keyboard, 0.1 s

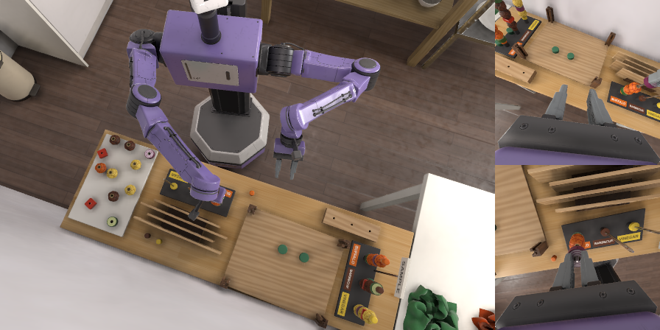R -124 1109 148, 0 100 0, -94 1 33, 17. L 121 1054 216, -8 74 -67, -99 0 12, 39. Base. Camera 1303, 0 97 23, 100 0 0

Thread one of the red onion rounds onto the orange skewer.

-
